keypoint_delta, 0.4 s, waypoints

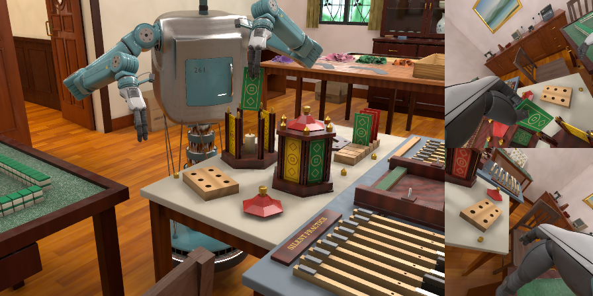R -262 394 1236, 0 100 0, 35 0 -94, 96, tips 15 -12 123, 21 106 124, 4 106 125. L 93 225 1302, -9 99 -6, 10 7 99, 0, tips 15 -38 124, 22 -52 126, 4 -51 125. Base. Camera 544, 0 34 94, 100 1 0

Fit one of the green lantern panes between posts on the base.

R500500500 L498521501501501500500501500t501491497i499505498m500504498 B500500500
